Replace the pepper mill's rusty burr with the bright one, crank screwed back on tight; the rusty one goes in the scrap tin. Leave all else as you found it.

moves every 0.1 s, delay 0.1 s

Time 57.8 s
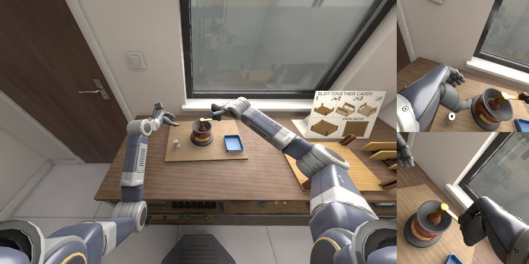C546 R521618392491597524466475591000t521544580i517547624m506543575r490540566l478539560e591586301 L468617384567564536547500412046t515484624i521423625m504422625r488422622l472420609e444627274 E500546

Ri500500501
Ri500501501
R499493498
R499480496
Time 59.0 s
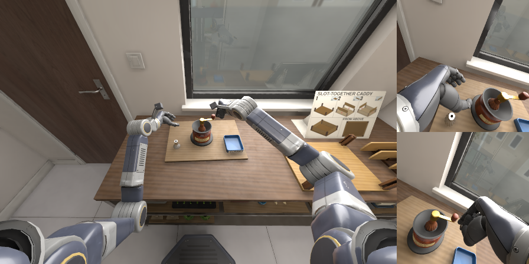C546 R525610387477594526501473596000t521544580i518547624m506543575r490540566l478539560e594590297 L468617384567564536547500412046t515484624i521423625m504422625r488422622l472420609e443627274 E500546

R508501492499514511500e500512492
R508501492499514511500
R507500493499514511500
R507500493498514510500
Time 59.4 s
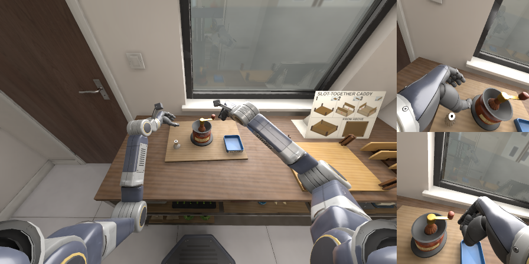C546 R529610385467589531527478594000t521544580i518547624m506543575r490540566l478539560e594596293 L468618384567564536547500412046t515484624i521423625m504422625r488422622l472420609e443627274 E500546

R507501492498514510500 L506500501500503501500
R507501492499514511500 L518502506499507502500
R507501492499515511500 L530503510499511503500
R507500493499515511500e495508496 L539503512499515503500
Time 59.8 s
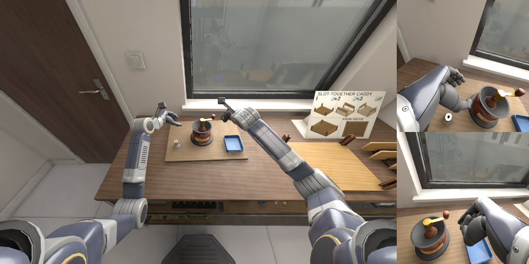C546 R532611382460584537550486585000t521544580i518547624m506543575r490540566l478539560e592603290 L473618386569566531541500409046t515484624i521423625m504422625r488422622l472420609e444626277 E500546

R506501493498513510500 L540503513499516503500
R506500493499512509500 L536503512499514503500
R504500494499510507500 L529503509499511503500
R503500495499507505500 L521501506500508502500
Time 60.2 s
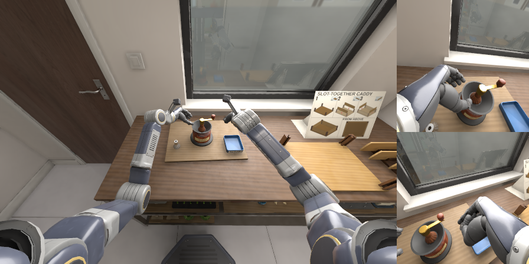C546 R535611379456578544568497574000t521544580i518547624m506543575r490540566l478539560e589607287 L490621391570570513519500402046t515484624i521423625m504422625r488422622l472420609e445619287 E500546

R501500497500504503500 L513500503500505501500
R500499498
hold
hold
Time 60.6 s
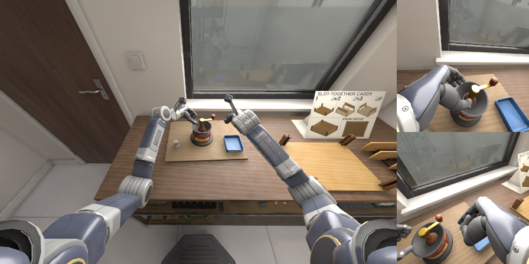C546 R535611379455576546572500570000t521544580i518547624m506543575r490540566l478539560e588609286 L495621393570571509513499401046t515484624i521423625m504422625r488422622l472420609e447616291 E500546

hold
hold
hold
L499500499
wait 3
Rt500500502i499504501
Rt500499515i499519504m500501511
Rt497483537i501538505m499512532
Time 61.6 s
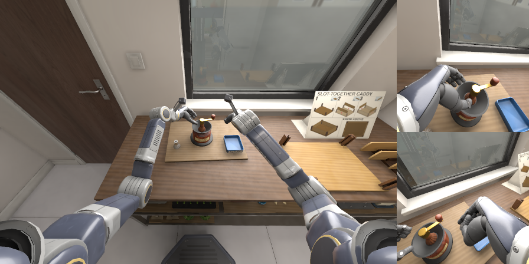C546 R535611379455577546571500570000t521544580i518547624m506543575r490540566l478539560e588609287 L495621393570571509513499401046t515484624i521423625m504422625r488422622l472420609e447616291 E500546

Rt495456542i505551501m499542547
Rt495446527i505543497m500555539l501500500
Rt497460508i506527495m501550518
Rt499480498m502528503
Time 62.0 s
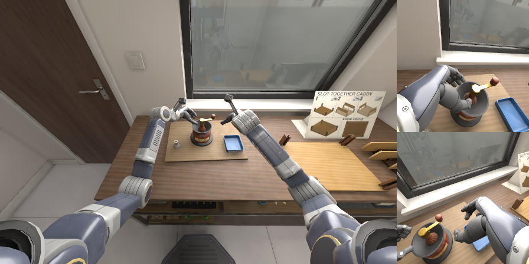C546 R535611379455577546571500570063t516508625i521594627m505577623r490540566l478539560e588609287 L495621393570571509513499401046t515484624i521423625m504422625r488422622l472420609e447616291 E500546

Rm501512499
hold
hold
Rt500511501i500491501m500491500 L509505500500499500500t500495500i500505500m500505500r500505500l500505500
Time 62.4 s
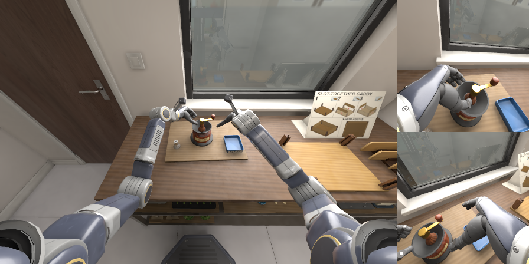C546 R535611379455577546571500570096t515488623i524606624m506606625r490540566l479539560e588609287 L495621393570571509513499401046t515484624i521423625m504422625r488422622l472420609e447616291 E500546

Ri500488501m500488500 L518511501500497500500
Rt500513501i500487501m500488500 L520510501i500505500r500505500
Rt500512500i500489500m500488500 L517506501501498500500t500496500i500505500m500505500r500506500l500505500
Rt500512500i500489500m500488500 L509502500t500496500i500505500r500505500l500505500
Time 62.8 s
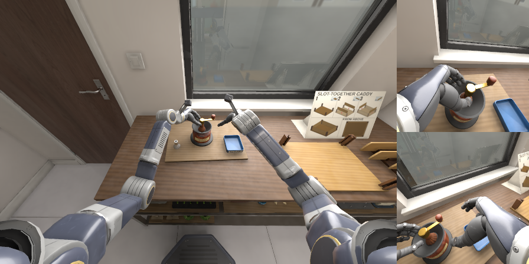C546 R535611379455577546571500570080t515499624i524594626m506595625r490540566l479539560e588609287 L501625393570571510515499401037t515480624i521428625m504427625r488426622l472424609e449616290 E500546

Rt500512500i500490500m500488500 L502500499500500500500i500505500m500505500r500506500l500505500
Rt500511500i500489500m500488500 Lt500496500i500505500m500505500r500506500l500505500
Rt500503500i500499500m500499500 Lt500496500i500505500r500506500l500505500
Rt500510499i499496499m500496499r500501498l500500498 Lt499496500i500505500m500505500r500506500l501505500
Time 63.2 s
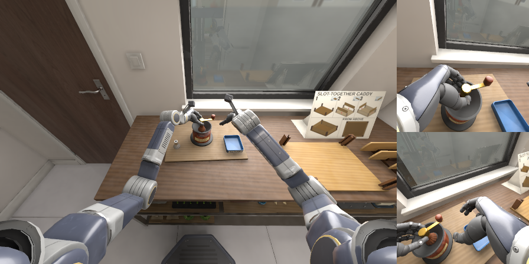C546 R535611379455577546571500570052t515513625i524581626m506581625r490540566l479539560e588609287 L503626394570571511516500401028t516476624i521434625m504432625r488433622l472430609e450616290 E500546

Rt500502500i500496500m500497500r499500500l501500500 L500499498t499500500i500501500m500505500r500506500l501506500
Rt500501500i500498500m500498500l501500500 Lr500506500l500506500
Rt500508499i500494500m500494500r500500499l500500499 Lt500498499i500503499m499500500l500505500
Rt500499500i500499500m500499500r500500501l500500501 Lt501489498i500507498m500501499r500502500
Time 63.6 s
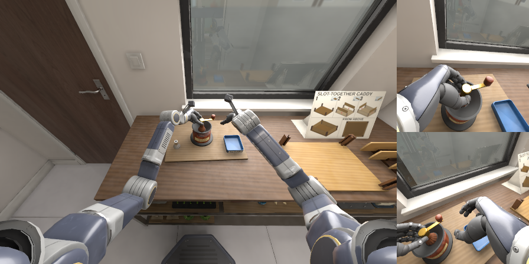C546 R535611379455577546571500570043t515519624i524577626m506577625r490540566l479539559e588609286 L503626394570571511516500401024t515475625i521435626m504437626r488441622l473437609e450616290 E500546

Rt500507499i500495499m500496499r500500499l500500499 Lt502481495i500511497m500504498
Rt500496500i500501500m500501500r500500501l500500501 Lt502476493i500514496m501506498
Li499515496
L500499499500496500500i499516495m500507497l500501500
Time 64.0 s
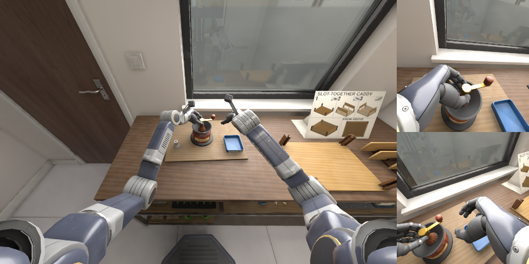C546 R535611379455577546571500570035t515523624i524573625m506574625r490540565l479539559e588609287 L503626394570571511516500401021t515472624i521435626m504437625r488443622l473440609e450616290 E500546

L500499498500490500500
L500499497500485500500
L501499497500483500500
L501498497500483500500
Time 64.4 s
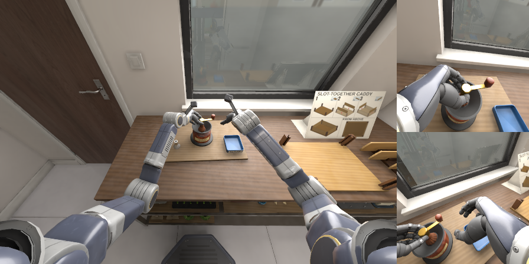C546 R535611379455577546571500570041t515519624i524575625m506575625r490540566l478539560e588609287 L503626394567571520530499404020t514471624i521436626m504437625r488443622l472441609e452618288 E500546

L501497498501483500500
L501495498501485500500
L500491498500489500500
L500487499500492500500
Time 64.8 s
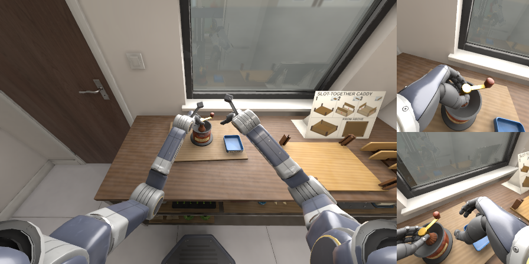C546 R535611379455577546571500570041t515519624i524575625m506575625r490540566l478539560e588609287 L504625393560571537552500415020t514472624i521436626m503437625r488443622l472441609e457620285 E500546

L500484499501494500500
L494481498500496499500
L485477498500499499500
L471480499501501499500t504478493m501506498
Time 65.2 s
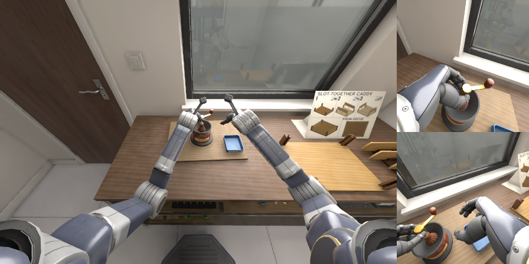C546 R535611379455577546571500570041t515519624i524575625m506575625r490540566l478539560e588609286 L503619393556571542561500420020t514472624i521436626m503437625r488443622l472441609e459619286 E500546

L458489500501503499500
L451496500501504498500e476506497
L448497500501504498500
R494502501 L449497499501504498500
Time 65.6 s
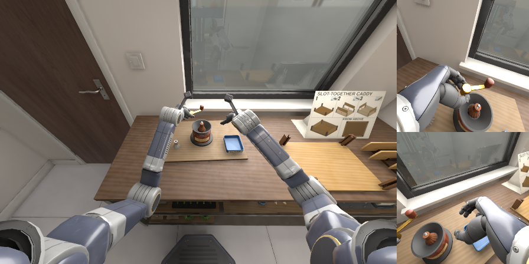C546 R535611379455577546571500570041t515519624i524575625m506575625r490540566l478539560e588609287 L486613394559570541558500418020t514472624i521436626m504437625r488443622l472441609e452620286 E500546

R484507505501499501500 L450497499502504498500
R474512509502498503500 L449497500502504498500
R466516512503497503500e485502508 L449497500501504498500
R465517512504497503500e485500509 L452497500501504498500
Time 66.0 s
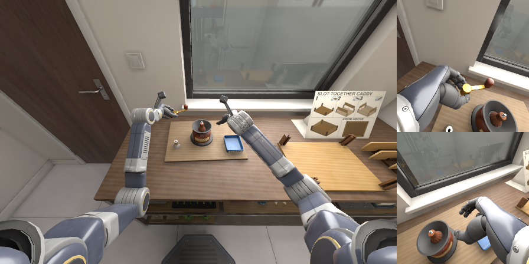C546 R528614381453575546570501571041t515519624i524575625m506575625r490540566l478539560e585609288 L464612394563567539553500415020t514472624i521436626m504437625r488443622l472441609e444621284 E500546

R468515511503497503500 L458498499501503498500
R475512508502498503500 L466498499501502499500
R482508506502499502500 L476497499501502499500
R490504503502499501500 L486498499t505478493
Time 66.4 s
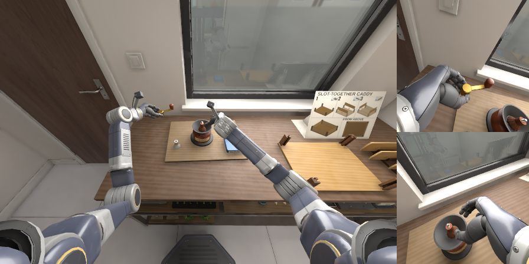C546 R515621387447571547567501574041t515519624i524575625m506575625r490540566l478539560e579610291 L445611394567565537548500412020t515472624i521436626m504437625r488443622l472441609e437619285 E500546

R496501500 L495499499
hold
hold
hold
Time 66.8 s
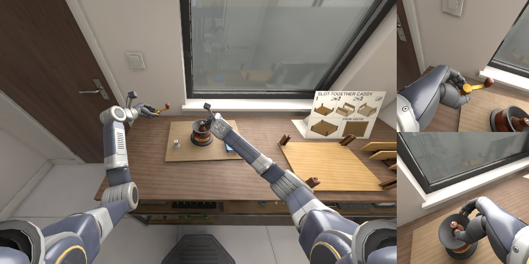C546 R511622388446570548566500575041t515519624i524575625m506575625r490540566l478539560e577610292 L441611394568564536547500412020t516472624i521436626m504438625r488443622l472441609e435619286 E500546

hold
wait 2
L501498498
hold
L501499499
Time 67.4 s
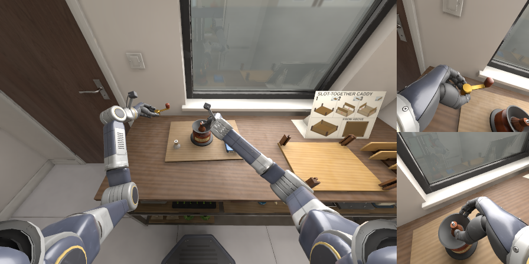C546 R511622388446570548566500575041t515519624i524575625m506575625r490540566l478539560e577610292 L442611393568564536547500412020t516472624i521436626m504438625r488443622l472441609e435619286 E500546

hold
R498503501
R495509504
R491514507t500504500i500495500m500495500
R490517508
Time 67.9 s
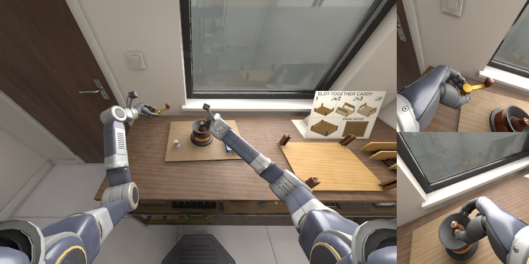C546 R510624389446570548566500575041t515519624i524575625m506575625r490540566l478539560e575610292 L442611394568564536547500412020t516472624i521436626m504438625r488443622l472441609e435619286 E500546

R490516507i500495500 Lt502478493
R493512505t500503500i500495500m500495500e494497505
R496507503t500503500i500495500m500495500
Ri500495500
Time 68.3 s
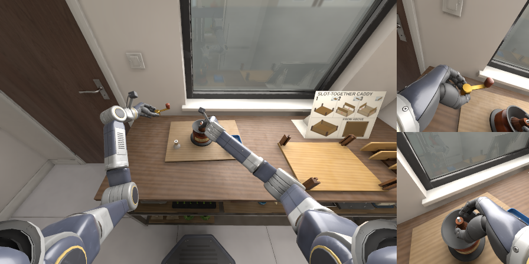C546 R506631392446570548566500575031t515523624i524569625m506570625r490540566l478539560e572610294 L442611394568564536547500412020t515472624i521436626m504438625r488443622l472441609e436619285 E500546

R500499499t500503500i500495500m500495500
Rt500503500i500495500m500495500
Rt500503500i500495500
Rt500503500i500494500m500499500
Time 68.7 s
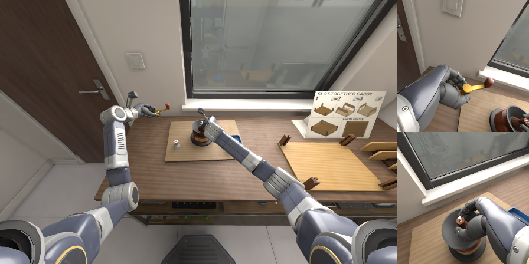C546 R506632393446570548566500575022t515526624i524563626m506564625r490540566l478539560e571610294 L442611394568564536547500412020t515472624i521436626m504438625r488443622l472441609e436619286 E500546

Rt500503501i500500499m500501500
Rt499504501m500501500
Rt499500500i500497499m500499500
Rt500505498i499492499m500495499r500500499l501500499
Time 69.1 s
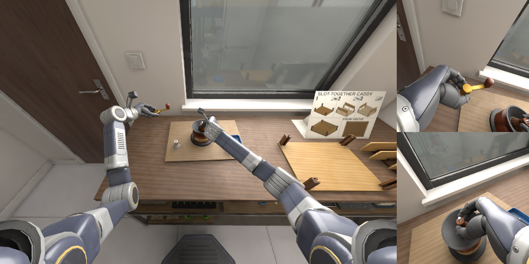C546 R506632393446570548566500575019t515529625i524562625m506564626r490540566l478539560e571610294 L442611394568564536547500412020t515472624i521436626m504438625r488443622l472441609e436619285 E500546

Rt501511496i498489498m500492497r500500497l501500497
R500497498t501515495i498489497m500492496
R500494498m500493497r500500497
R500488498i498490497r500500497l501500497
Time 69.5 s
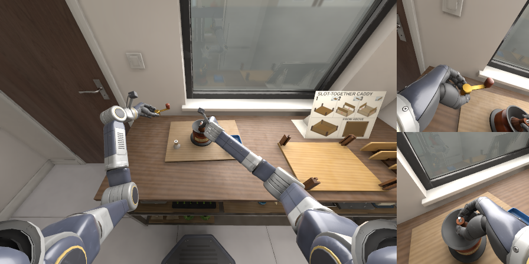C546 R506632393447570548567500575015t515530624i524560626m507562625r490540563l479539557e571610294 L442611393568564536547500412020t515472624i521436626m504437625r488443622l472441609e435619285 E500546

R500481498t502514496m499493498
R500476498m499492497r500500497
R500473498r500501497l500500498
R500471498e502488510
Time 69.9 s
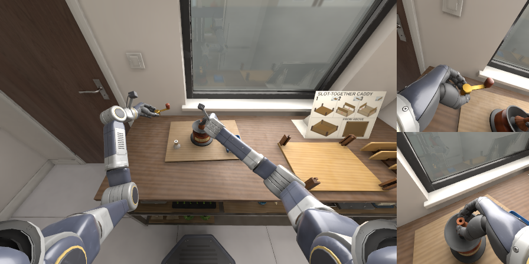C546 R506625393447570548567500575015t514530624i524559626m506562625r490540560l479539555e571608296 L442611393568564536547500412020t515472624i521436626m504437625r488443622l472441609e436619285 E500546

R500471498e502486510 Li499517494
R507475497500501501500t503515496r500501498l500501498e505491505
R519482493501502501500e511499497
R532492488501505501500e517508487
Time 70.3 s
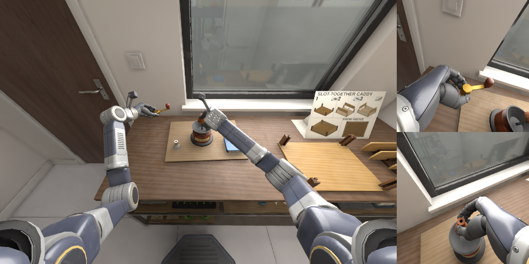C546 R507613392446569548567500574014t515530624i523558626m506561625r490541558l479539553e573604299 L442611393568564536547500412020t515472624i521436626m504438625r488443622l472441609e436619285 E500546

R541501485502507502500m500494498r499501499l500501499e519515479
R543509484502508502500e518519474
R542514484501509501500e514519472
R539518485501508500500e510518471
